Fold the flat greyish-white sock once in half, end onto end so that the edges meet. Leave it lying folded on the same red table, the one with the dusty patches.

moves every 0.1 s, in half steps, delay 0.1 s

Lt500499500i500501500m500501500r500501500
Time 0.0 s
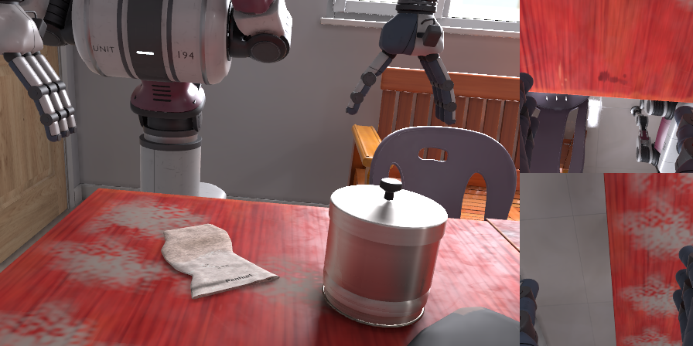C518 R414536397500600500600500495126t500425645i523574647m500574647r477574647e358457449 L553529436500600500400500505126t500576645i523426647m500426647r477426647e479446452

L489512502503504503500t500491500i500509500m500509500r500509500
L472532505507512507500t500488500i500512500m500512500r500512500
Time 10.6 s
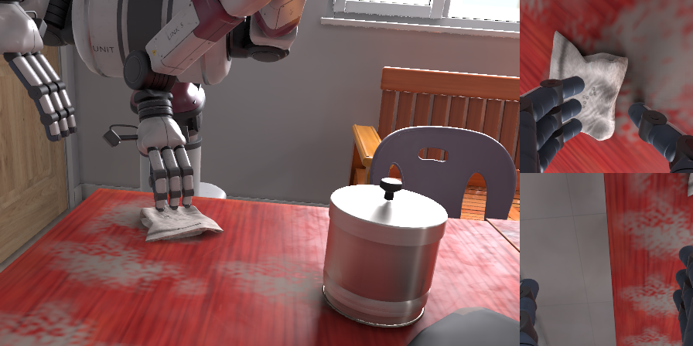C518 R414536397500600500600500495126t500425645i523574647m500574647r477574647e358457449 L460576437522590462455544578046t500531645i523470647m500467647r477468647e503475431

L492492512501500501500t500505500
L486482524506500503500t500505500e504494502
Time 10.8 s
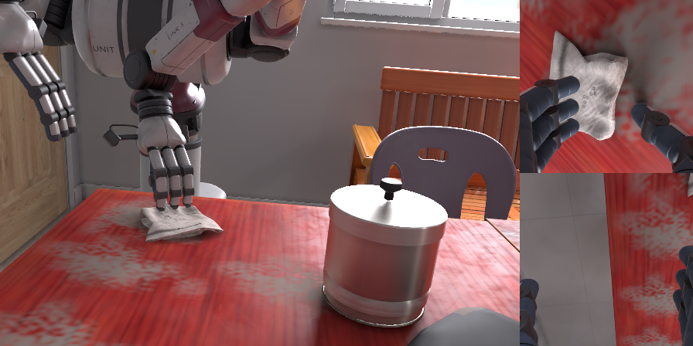C518 R414536397500600500600500495126t500425645i523574647m500574647r477574647e358457449 L459576437522590462455544578050t500533645i523467647m500466646r477466646e503475431

L486460524512500508500t500502500e531482510
L492438515521500511500t500500501e567466519
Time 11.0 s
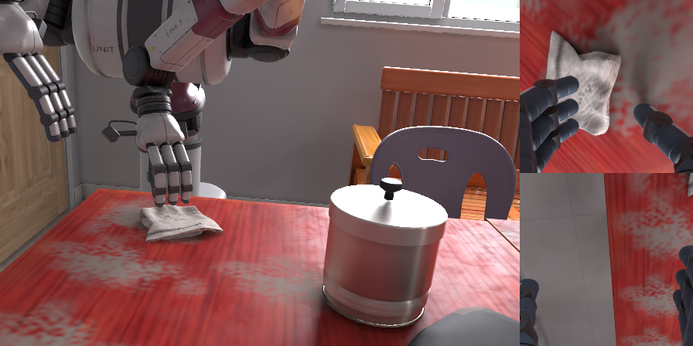C518 R414536397500600500600500495126t500425645i523574647m500574647r477574647e358457449 L458575439521590463455543578052t500535645i523466647m500466646r477466646e503474432

L500424500528500515500t500499500e595464532
L506418489531500518500e609474538
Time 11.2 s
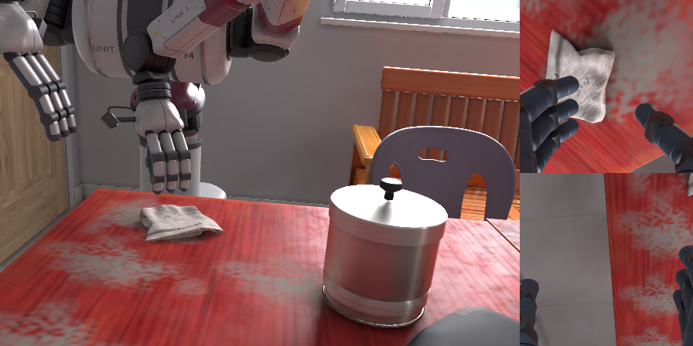C518 R414536397500600500600500495126t500425645i523574647m500574647r477574647e358457449 L457570441518593468454537581053t500537645i523466647m500466646r477466646e509471434

L509424483529500517500e602486536
L509438483525500515500e577500530
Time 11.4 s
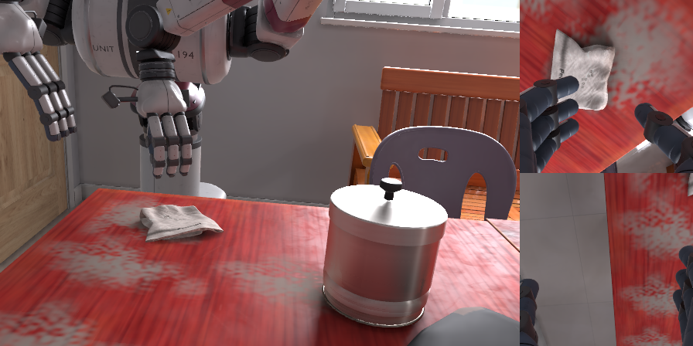C518 R414536397500600500600500495126t500425645i523574647m500574647r477574647e358457449 L457560441511597480452522585053t500536645i523466647m500466646r477466646e521468438

L505464487515500508500e545502516
hold
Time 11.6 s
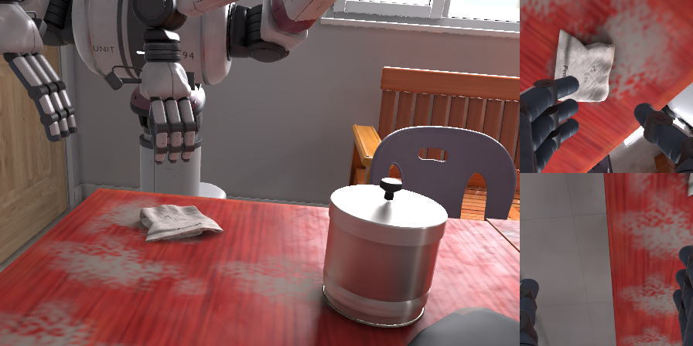C518 R414536397500600500600500495126t500425645i523574647m500574647r477574647e358457449 L458553439505599490451512586052t500536645i523466647m500466646r477466646e530468441

L501500499
hold
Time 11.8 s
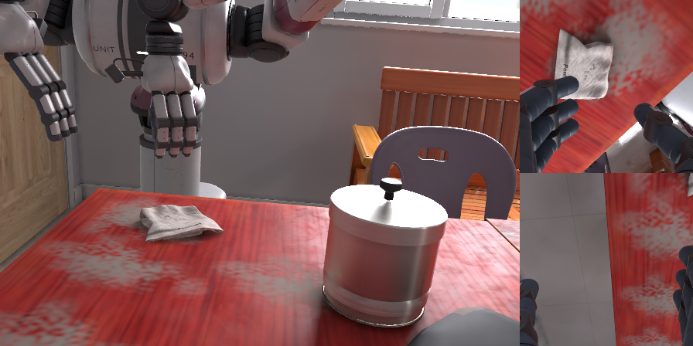C518 R414536397500600500600500495126t500425645i523574647m500574647r477574647e358457449 L458551439504600492451509587052t500536645i523466647m500466646r477466646e531468441

hold
hold
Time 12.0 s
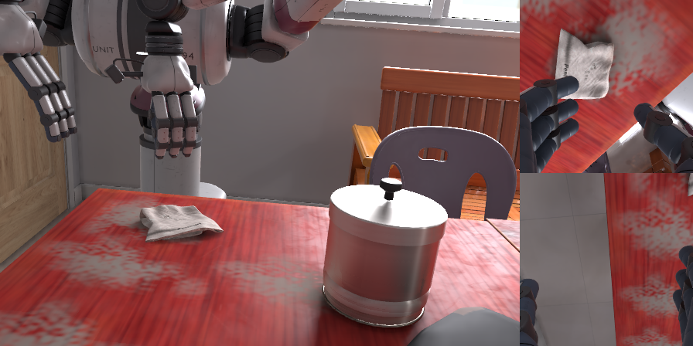C518 R414536397500600500600500495126t500425645i523574647m500574647r477574647e358457449 L459551439505600492451509587052t500536645i523466647m500466646r477466646e531468441

hold
hold
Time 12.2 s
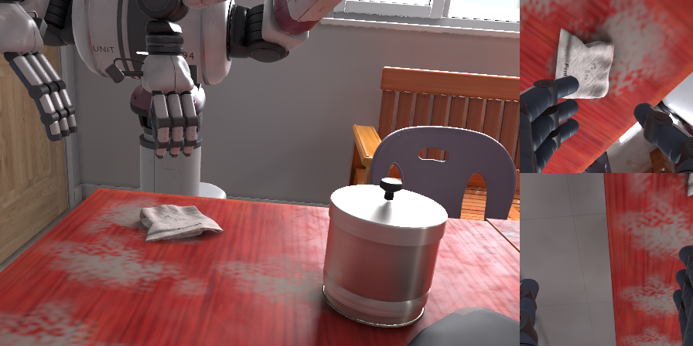C518 R414536397500600500600500495126t500425645i523574647m500574647r477574647e358457449 L459551439505600492451509586052t500536645i523466647m500466646r477466646e531468441

hold
hold
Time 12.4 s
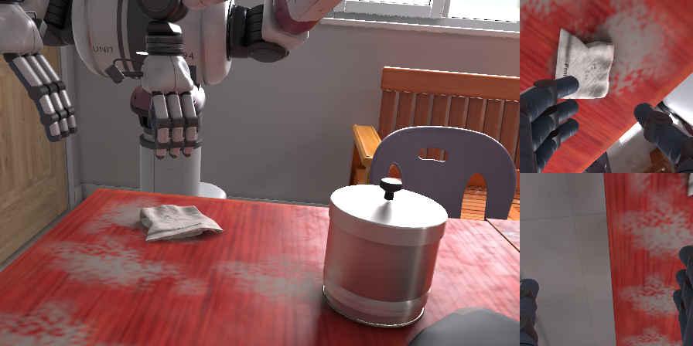C518 R414536397500600500600500495126t500425645i523574647m500574647r477574647e358457449 L459551439505600492451509586052t500536645i523466647m500466646r477466646e531468441

hold
hold
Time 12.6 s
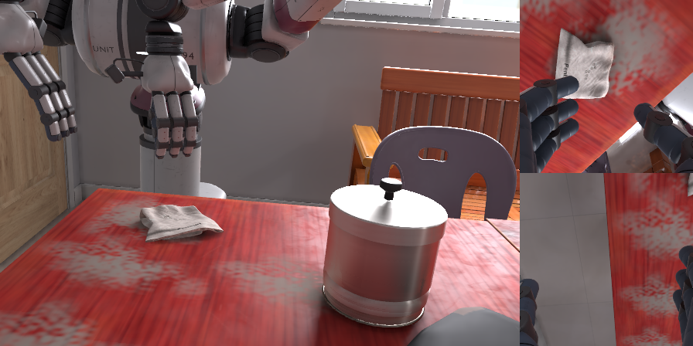C518 R414536397500600500600500495126t500425645i523574647m500574647r477574647e358457449 L459551439505600492451509586052t500536645i523466647m500466646r477466646e531468441

hold
hold
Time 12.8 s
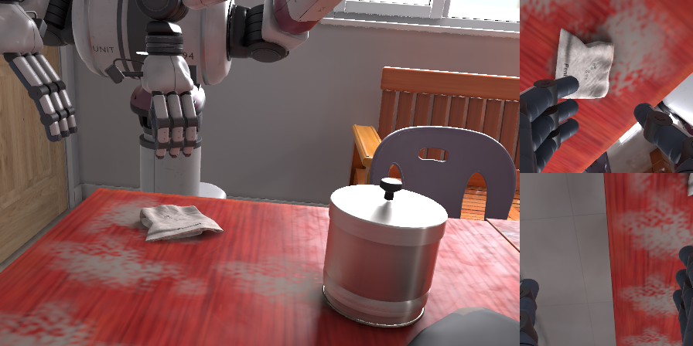C518 R414536397500600500600500495126t500425645i523574647m500574647r477574647e358457449 L459551439505600492451509586052t500536645i523466647m500466646r477466646e531468441

hold
hold
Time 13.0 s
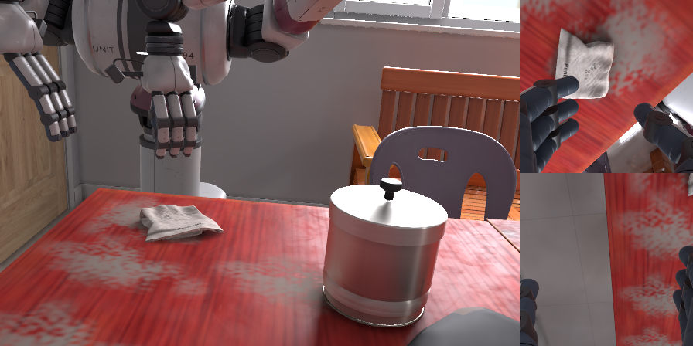C518 R414536397500600500600500495126t500425645i523574647m500574647r477574647e358457449 L459551439505600492451509586052t500536645i523466647m500466646r477466646e531468441

done
